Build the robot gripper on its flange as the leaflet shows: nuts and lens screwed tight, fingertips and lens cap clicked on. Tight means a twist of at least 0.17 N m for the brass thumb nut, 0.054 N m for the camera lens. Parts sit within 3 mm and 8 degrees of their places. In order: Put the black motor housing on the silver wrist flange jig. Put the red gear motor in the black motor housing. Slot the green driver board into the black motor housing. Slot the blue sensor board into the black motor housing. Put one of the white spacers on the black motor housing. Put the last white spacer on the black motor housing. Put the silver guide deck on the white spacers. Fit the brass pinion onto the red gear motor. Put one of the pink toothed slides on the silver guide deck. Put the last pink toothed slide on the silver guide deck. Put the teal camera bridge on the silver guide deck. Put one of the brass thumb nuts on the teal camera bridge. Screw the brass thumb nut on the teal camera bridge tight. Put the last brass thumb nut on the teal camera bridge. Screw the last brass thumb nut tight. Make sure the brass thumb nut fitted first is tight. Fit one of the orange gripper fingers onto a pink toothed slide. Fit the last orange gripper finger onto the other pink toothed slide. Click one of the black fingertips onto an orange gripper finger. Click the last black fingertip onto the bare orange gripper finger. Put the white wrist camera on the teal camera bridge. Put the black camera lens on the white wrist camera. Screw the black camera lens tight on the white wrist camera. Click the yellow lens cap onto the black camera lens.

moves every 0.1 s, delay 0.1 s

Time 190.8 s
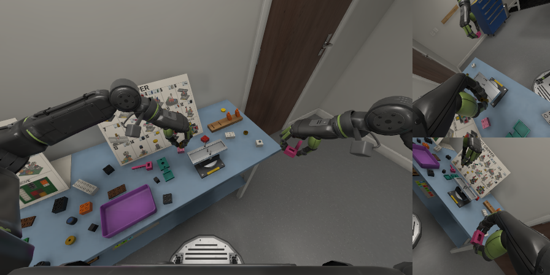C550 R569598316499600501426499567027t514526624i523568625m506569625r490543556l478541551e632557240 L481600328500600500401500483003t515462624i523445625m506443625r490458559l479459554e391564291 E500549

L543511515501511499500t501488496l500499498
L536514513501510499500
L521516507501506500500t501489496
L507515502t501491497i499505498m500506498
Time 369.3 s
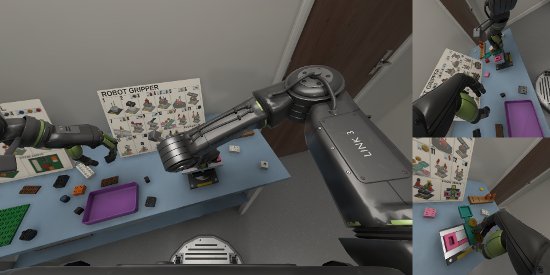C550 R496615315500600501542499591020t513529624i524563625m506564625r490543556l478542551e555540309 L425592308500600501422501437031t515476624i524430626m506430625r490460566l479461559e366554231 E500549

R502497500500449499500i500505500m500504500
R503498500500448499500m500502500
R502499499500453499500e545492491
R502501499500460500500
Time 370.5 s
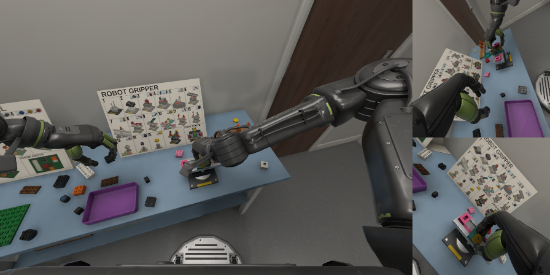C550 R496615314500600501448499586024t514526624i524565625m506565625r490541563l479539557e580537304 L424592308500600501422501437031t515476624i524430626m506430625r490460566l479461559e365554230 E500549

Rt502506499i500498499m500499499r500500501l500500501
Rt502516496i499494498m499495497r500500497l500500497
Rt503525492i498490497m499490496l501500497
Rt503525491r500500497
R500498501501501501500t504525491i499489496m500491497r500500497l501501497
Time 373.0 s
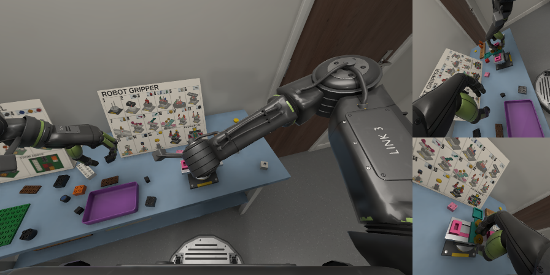C550 R496615315501600501487500599026t511526624i524566625m506568625r490542557l478541551e572537306 L425592308500600501422501437031t515476624i524430626m506430625r490460566l479461559e366554231 E500549

R502498500500444500500t503499501r500499505l501498504
R501498499500449500500r500500504l500499505e531485485
R501499499500458500500m500502501r500500502
R500500499499463500500r500500502e496470491
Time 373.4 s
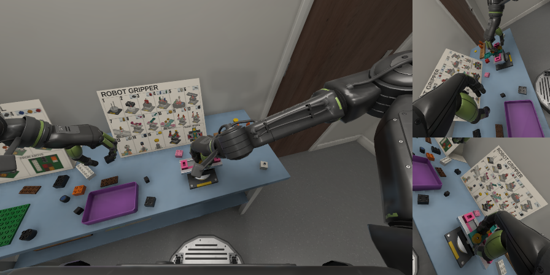C550 R496615314500600501421500561030t515524625i524569626m506569625r490540564l478539558e584530300 L424592308500600501422501437031t515476624i524430626m506430625r490460566l479461559e365554231 E500549

R500500499499470501500r500500502
R501498500500480501500
R502498500500486500500
R501499501501488500500l501500500
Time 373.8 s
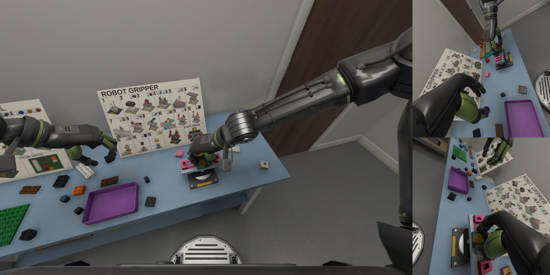C550 R497615314500600500404500526030t515524625i524569626m506569626r490540566l478539559e577517297 L424592308500600501422501437031t515476624i524430626m506430625r490460566l479461559e365554230 E500549

R501500500501489501500
R503500499499488500500
R503500499499488500500e522538506
R501500499500488500500e514534505
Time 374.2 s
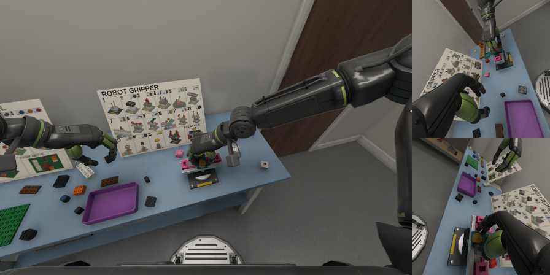C550 R496615315499600500400499509030t515524625i524569626m506569626r490540566l479539559e586530300 L424592308500600501422501437031t515476624i524430626m506430625r490460566l479461559e365554231 E500549

R500500499500488500500
R501499499500487500500e507529503
R501500498500476500500e505547505
R502501499500463499500e496557508
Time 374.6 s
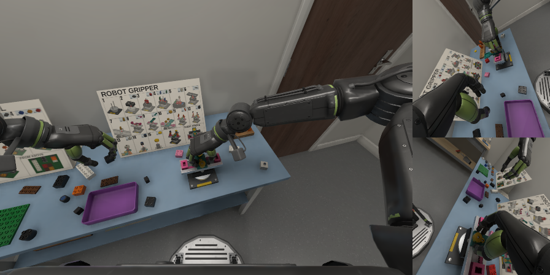C550 R496615315499600500401499488030t515524625i524569626m506569626r490540566l479539559e590545301 L424592308500600501422501437031t515476624i524430626m506430625r490460566l479461559e365554230 E500549

R502502500500455499500
R501501499499448500500
R499499498499448500500
R499499498500454500500e458504511
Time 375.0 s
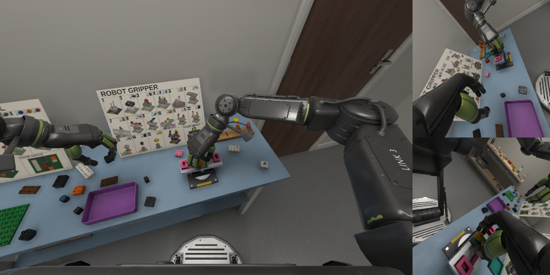C550 R496615315499600499431498427030t515524625i524569626m506569626r490540566l479539559e577559306 L424592308500600501422501437031t515476624i524430626m506430625r490460566l479461559e365554230 E500549

R500499499500466499500
R501499499500483499500
R502500499
hold
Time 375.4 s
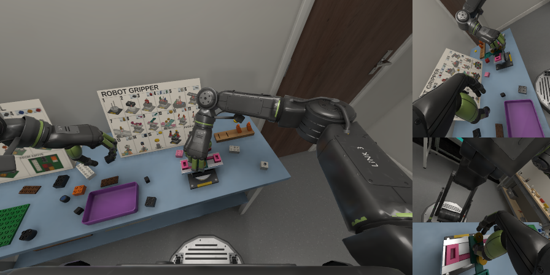C550 R496615315499600498465498406030t515524625i524569626m506569626r490540566l479539559e569559308 L425592308500600501422501437031t515476624i524430626m506430625r490460566l479461559e366554230 E500549

R501499500501500500500
hold
R500499499t500506500i500494500m500494500
hold
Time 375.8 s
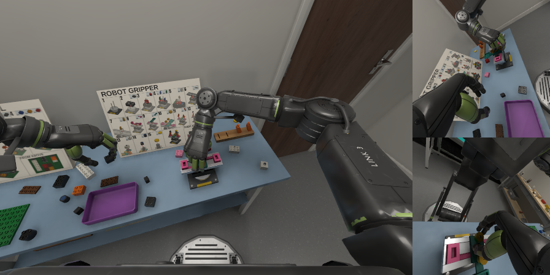C550 R496616315499600499466499406030t515524625i524569626m506569626r490540566l479539559e568559308 L424592308500600501422501437031t515476624i524430626m506430625r490460566l479461559e365554230 E500549

R502499499t500506500i500494500m500494500
R502499499t500505500i500499500
Rt501510497i499494498m500494497r500500499
Rt503526489i498486494m500486493r500500497l500500498
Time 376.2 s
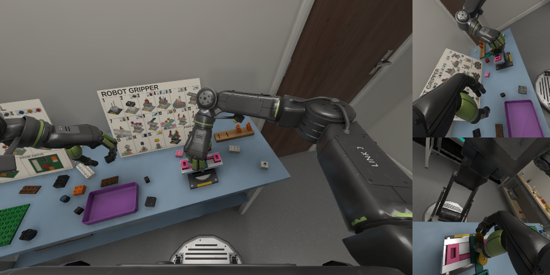C550 R496616315499600499466499406018t515531625i524564626m506564626r490540566l479539559e569559309 L424592308500600501422501437031t515476624i524430626m506430625r490460566l479461559e366554230 E500549

R502499499500509500500t505536482i497480492m499481490
R502499499500529500500r500500497l501500497e525498495
R502498499501544500500t505538480i496479492m499480490r500500497
R501498499501550500500l501501497e541490488
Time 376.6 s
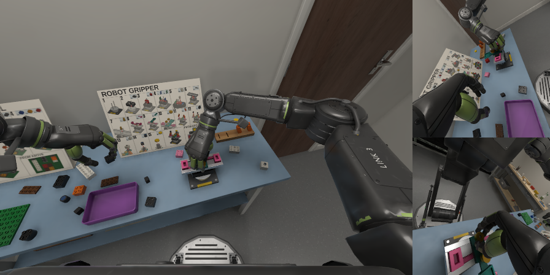C550 R497616315500600499441499420013t512534623i525562625m505562624r490540562l479539557e574559307 L425592308500600501422501437031t515476624i524430626m506430625r490460566l479461559e366555230 E500549

R500498500501549501500t510534483i495482493m500481491r500500497
R500498501501546501500t513530486i495486494m500483492l500500498e529481488
R499497502501543501500t516525490i496490496m500485494r500501497l500500498e518470491
R499497504502537501500t518521492i496492497m501488495l500500498
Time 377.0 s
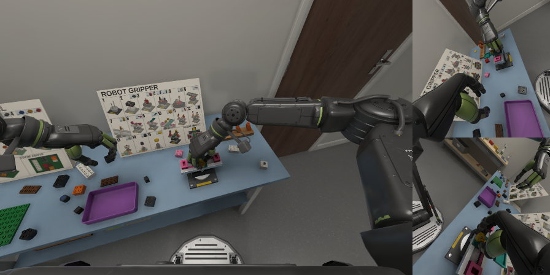C550 R496616314500600499401500484011t504535622i525558624m506564625r490540559l479539554e590550302 L424592308500600501422501437031t515476624i524430626m506430625r490460566l479461559e365554231 E500549

R500497504502532501500t519518494i497494498m499489496r500501498l500501498e503467495
R500497504502524501500t520515495i497495498m499490496r499501498e499474497
Rt517514496i497491497l500501499
R501497499500503500500m500496499r500501499l500501499
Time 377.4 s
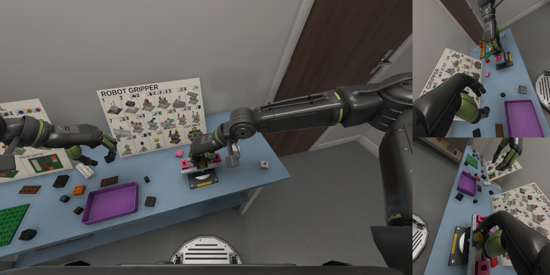C550 R496616314499600500401499517013t510533623i525562625m506560624r490542557l479541552e591540299 L424592308500600501422501437031t515476624i524430626m506430625r490460566l479461559e365554230 E500549

Rt515516495i497489496r500502499
Rt515518493i497488495m500495498 L501498498500500500500
R501498499501494500500t508509498i498494498m500498499r499500500
R501498499501483499500t499500500i500499500m500500499r500499500e502518502 L501499499
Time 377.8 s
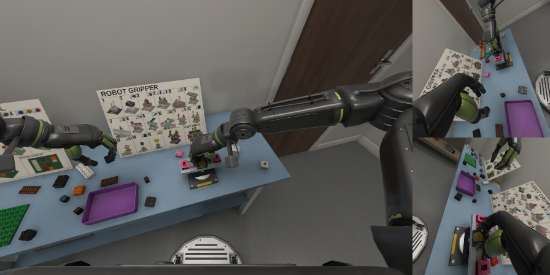C550 R496615314499600500401499513013t511533623i524563625m506560624r490543556l478541551e591541300 L424592308500600501422501437031t515476624i524430626m506430625r490460566l479461559e365554230 E500549

R501498499500476499500t499498500i500502500m500502500e502534503
R501499498499472500500t499496500i500503500m500505500e499540503
R502499498499464500500t501492500i500506500m500508501r500499502l500499502e488537506
R502500498500455500500t503493501i499505500m500509501r500498506l500499503
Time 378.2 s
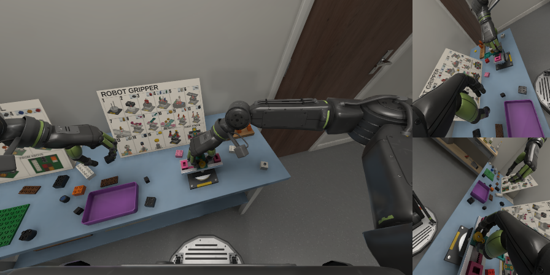C550 R496615315499600500405499470022t510529624i525567626m506565624r490542556l478541551e590556301 L424592308500600501422501437031t515476624i524430626m506430625r490460566l479461559e365554230 E500549

R500499499500451500500t504496501i499503500m500507501r500500505l501497504
R500499500500450500500i499500500m500502501r500499503l501499505
R500499500500455499500t502500500r500500502e458501512
R500499499500463499500r500500502
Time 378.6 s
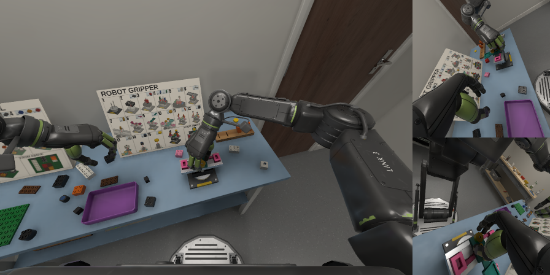C550 R496615315499600499447499415030t514525625i524570626m506570626r490541562l479539557e574561307 L424592308500600501422501437031t515476624i524430626m506430625r490460566l479461559e365554230 E500549

R501499499500477499500r500500502l500500502
Rr500500502
Rr500500502l500500502
Rr500500502
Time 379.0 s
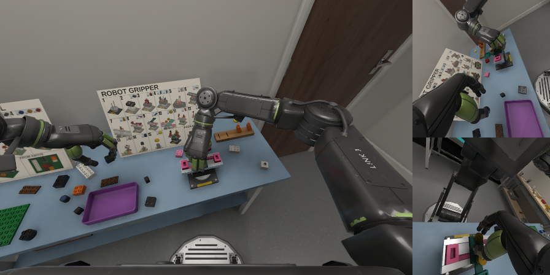C550 R496615315499600499466499406030t515525624i524570626m506570626r490541564l478539559e569561308 L425592308500600501422501437031t515476624i524430626m506430625r490460566l479461559e366554230 E500549

hold
hold
hold
R500500500
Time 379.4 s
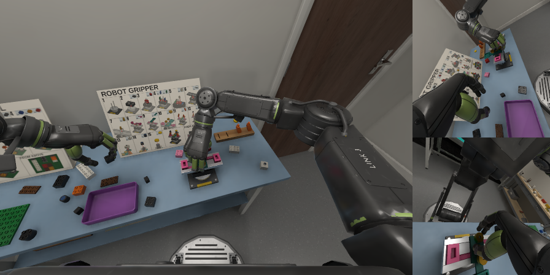C550 R496615315500600499465499406030t515525624i523570626m506570626r490541565l478539560e569561308 L424592308500600501422501437031t515476624i524430626m506430625r490460566l479461559e365554230 E500549

hold
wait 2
Rt500505500i500494500m500494500
hold
Ri500494500m500494500
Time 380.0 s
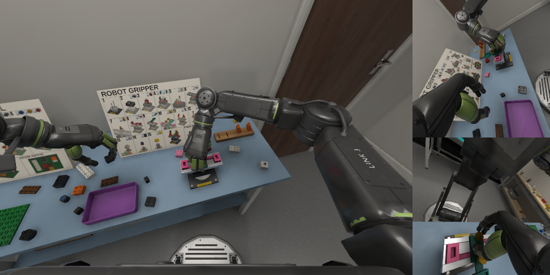C550 R496615315500600499465499406025t515527624i524567626m506567626r490541565l478539560e568561308 L424592308500600501422501437031t515476624i524430626m506430625r490460566l479461559e365554230 E500549

Rt500504500i500499499m500495499
R501499499t500504500m500499499
Rt500502499i500496499m500497499
Rt502517494i498487497m500490496r500500499l501500498
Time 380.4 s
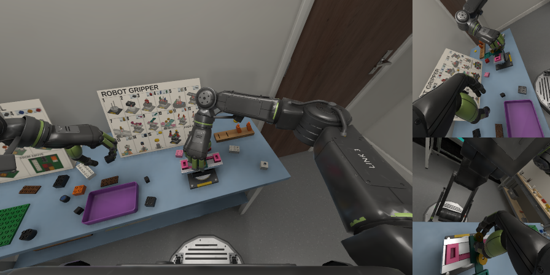C550 R496615315500600499465499406019t515531625i524566625m506564626r490541565l478539560e568561308 L425592308500600501422501437031t515476624i524430626m506430625r490460566l479461559e366554231 E500549

Rt504532486i497479494m499482492r500500497
Rt506540478i496475490m499478488l501500497
Rt505534483i497480492m500483491r500500497
R501498499500509500500t503528488i497483494m500486494r500500497l501500497
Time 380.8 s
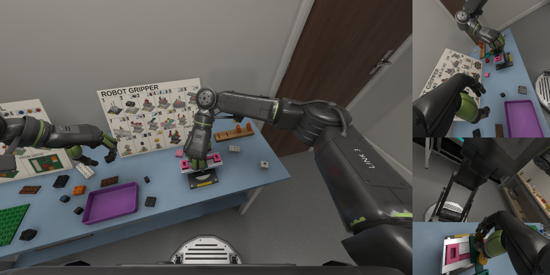C550 R496615315500600499465499406014t515533623i524563626m506561625r490541563l479539557e568561308 L424592308500600501422501437031t515476624i524430626m506430625r490460566l479461559e365554231 E500549

R502499499501529500500e526498495
R503499499501544501500t503527489i496484494m499487494r500500497l500500498
R502499500501550501500t506524490i497485495m500487494l500500498
R501499501501550501500t510521493i498488496m500488495r500501497l500500498e538489487
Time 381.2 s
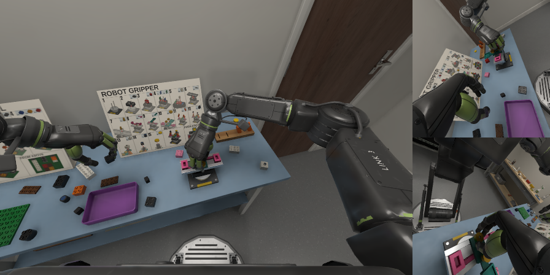C550 R496616315500600499427499432014t508534623i524562625m506563626r490540560l479539554e583561305 L425592308500600501422501437031t515476624i524430626m506430625r490460566l479461559e365554231 E500549

R501499501501547501500t513517495i498491497m499488495l500501498
R501498501501543501500t515514496i497492498m498489496e524475490
R502498500501539501500t516511497m499493497r499501498l500501499
R502498497501534500500t514507499i498492498m499497499l500501499
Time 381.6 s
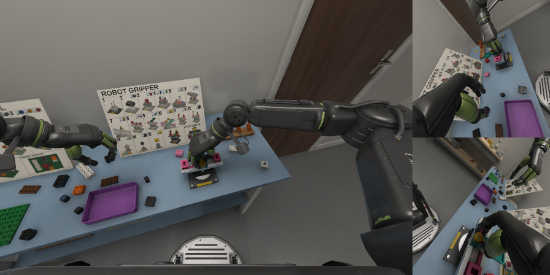C550 R496616315499600500400499492009t508536622i524563626m506557624r490541557l479540552e593552300 L424592308500600501422501437031t515476624i524430626m506430625r490460566l479461559e366554230 E500549

R502498495500522501500t507504499i499493497r499501499e502484498
Rt507503500i499493498m500502501r500502499l500501499
R501498494500502500500i499492498m501500501
Rt507506499i498491498r500501500
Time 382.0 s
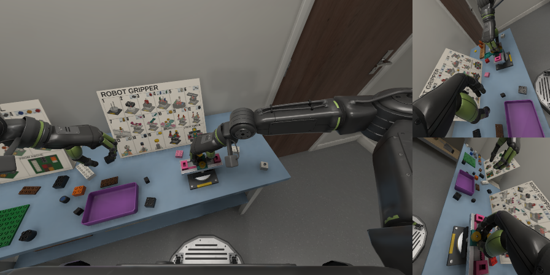C550 R496616315499600500402499518009t509536622i524564626m505556623r490542556l478541551e594548299 L424592307500600501422501437031t515476624i524430626m506430625r490460566l479461559e365554229 E500549

Rm500499500
R501499495500498500500t506504499i499493498
R501500495500488499500t502502500i500497499
R501500495499476499500t500499500i501501500m500501500e495518503
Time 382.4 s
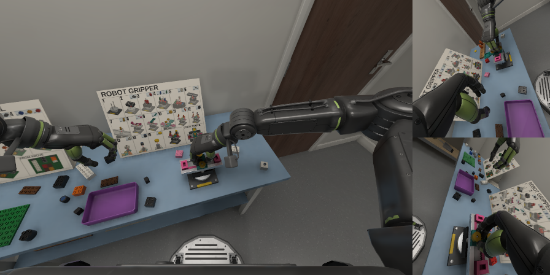C550 R496615315499600501401499515010t509535623i524564626m506556624r490543556l478542551e593548299 L424592307500600501422501437031t515476624i524430626m506430625r490460566l479461559e365554230 E500549

R501499495499468499500t500497500i500502500m500503500e493535504
R501500496499462500500t500496500i500504500m501506501e486537506
R501500496498456500500t503490500i499506499m501514501r500499502l500499503
R500500495498451499500t504492501m501516502r500498506
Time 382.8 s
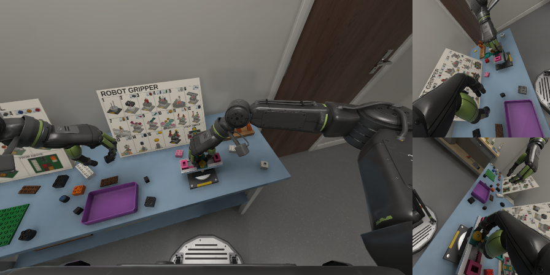C550 R496615316499600501405499467016t509531623i525569627m506557623r490543556l478542551e588560302 L424592308500600501422501437031t515476624i524430626m506430625r490460566l479461559e365554230 E500549

R499499493499448499500t505495501i499502498m501518502r500499504l501498506
R500498494499452500500i499499499m501514502r500498506e457503513
R500498498499459500500i500498500m500501501r500499505l500500503e460500510
R501499500499472500500t501500500m500495500r500498503l500500502
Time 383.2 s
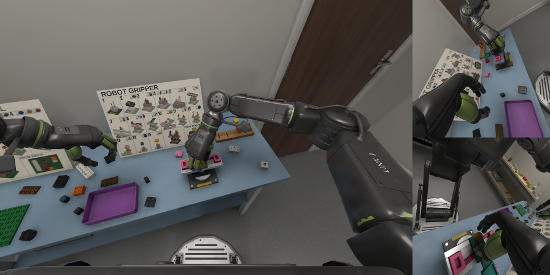C550 R496615315499600499449499414034t514525624i523572625m507576625r490541563l479539557e572563308 L424592308500600501422501437031t515476624i524430626m506430625r490460566l479461559e366554230 E500549

R501500500500487500500i500498500r500500502l500500502
hold
R501499498i500499500
Rm500499500r500500501
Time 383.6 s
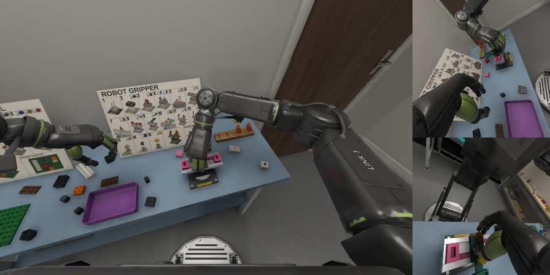C550 R496615315499600499466499406030t514525624i523570625m507570625r490540565l478540559e569563308 L425592308500600501422501437031t515476624i524430626m506430625r490460566l479461559e365554230 E500549

Rt501504500i500491500m500495500
Ri500496500
Ri500495500m500495500
Rt500503500i500500499m500495500
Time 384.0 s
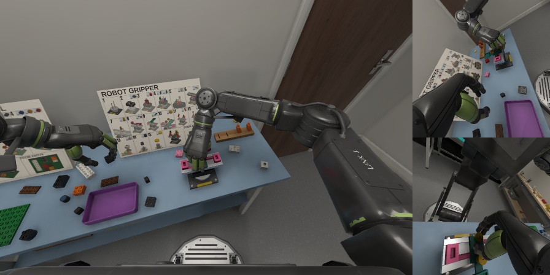C550 R496615315499600499466499406022t515528624i524565626m507566625r490540566l478540559e568563308 L424592308500600501422501437031t515476624i524430626m506430625r490460566l479461559e366554230 E500549

Rt500503500i500500499m500495500
Rt500503500i499500500m499500500
Rt500501500i500501500m500498499
Rt501516495i499492498m499490496r500500498l501500499
Rt503530487i498484495m499482492r500500497l501500497
Ri498484495
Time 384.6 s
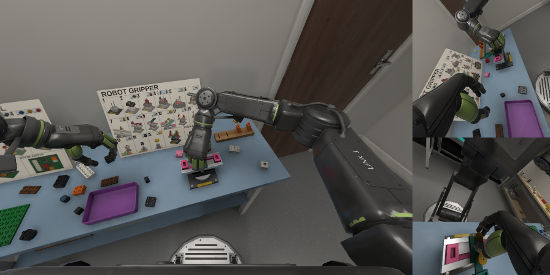C550 R496615315499600499466499406017t515532624i524565625m506563625r490540565l479540559e568563308 L424592308500600501422501437031t515476624i524430626m506430625r490460566l479461559e366554230 E500549

R501499499500513500500t503528488i498485495r500500497
R501499499500534500500r500500497l500500498e530497494
R502499499501547501500t504530486i497484494m500483492l500500498
R502499499501550501500t507533484i496483494m500482491r500500497l500501498
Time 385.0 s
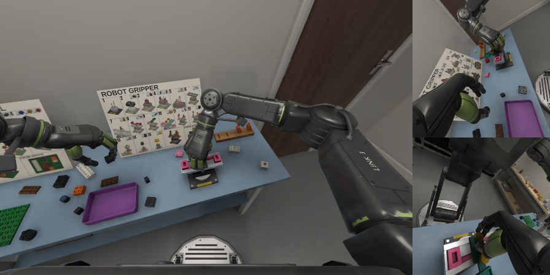C550 R496615315500600499438499422014t511534623i525563625m506562625r490540562l479540555e579562305 L425592308500600501422501437031t515476624i524430626m506430625r490460566l479461559e366554230 E500549

R501499499501549501500t511534484m499480490r500500497l501501498
R501499501501546501500t515533484m497479489l500501498e528483489
R501499502501543501500t518529487i498489496m497482491r500501498l500501498e520472492
R501499501501540500500t520524490i498489496m501486494r500501498l500501498
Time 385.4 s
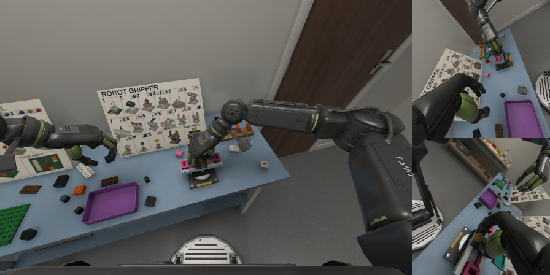C550 R496616315499600500402499480007t504537621i524562624m502557623r490540559l479541553e592556301 L424592308500600501422501437031t515476624i524430626m506430625r490460566l479461559e365555231 E500549

R501498497500532501500t511516494i498489497m502498500e508489496
R502498495500518501500t510512496i497490497m500500501r500501499
Rt509512497i497489497m500498500
R501498494t509508499i499491498m500499501r499501499
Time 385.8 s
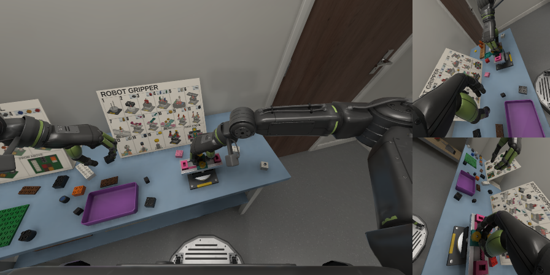C550 R496615315498600500402498518002t507541621i524564625m505552621r490541557l479542551e595553298 L424592307500600501422501437031t515476624i524430626m506430625r490460566l479461559e365554229 E500549

Rt509504500i499493498m501500501r499501499
Rt509503500i499494498m500501501
R501498494t508497501i499497499m500506502r500499502l500499501
R501495494500498499500t508489502i500503500m500513502r500499506l501498505
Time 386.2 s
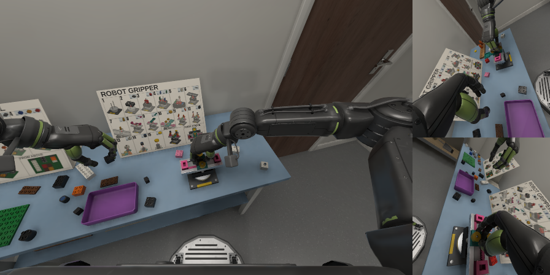C550 R496615315499600500402498518005t507539622i524564625m506554623r490542556l478542551e595553298 L424592307500600501422501437031t515476624i524430626m506430625r490460566l479461559e365554229 E500549

R500488497500493499500t508485502i500506500m501516502l501498507
R499484501500486499500t508487502i500506500r500499504
R498489509500477499500r500500502l500499504e489512506
R497496513499469500500t501497500m500502500r500500502l500500502e482534508
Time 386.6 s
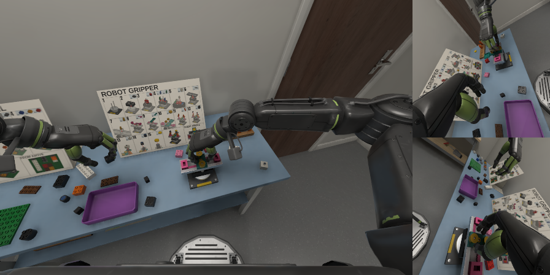C550 R495610317500600501400500498031t515524625i524570626m507570625r490540563l479539558e592553301 L424592308500600501422501437031t515476624i524430626m506430625r490460566l479461559e365554231 E500549

R497500515499464500500r500500502e474542509
R497501517500458500500r500500502e460529513
R496503516500458500500t499500500i500499500r500500502
R497509509500473500500
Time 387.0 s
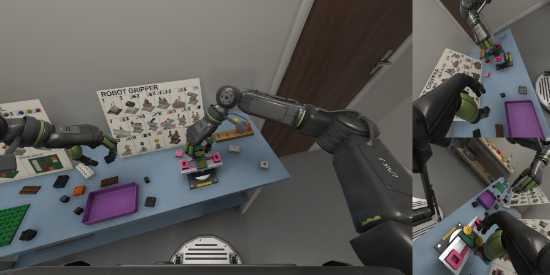C550 R494611323499600500414499449032t516523624i524571626m507570625r490540565l479539559e582565304 L424592308500600501422501437031t515476624i524430626m506430625r490460566l479461559e365554230 E500549

R500514503500490500500
R502510500
R502502499501500500500
hold
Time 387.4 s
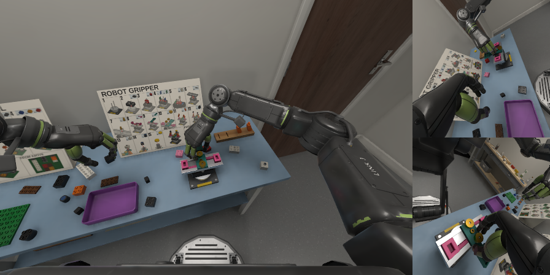C550 R493615325499600499423498436032t515523624i524570626m507570625r490540566l479539559e574568306 L425592308500600501422501437031t515476624i524430626m506430625r490460566l479461559e365554230 E500549

hold
Rt500508500i500494500m500492500
R501499500t500510500m500490500
Rt500505500i500494500m500495500
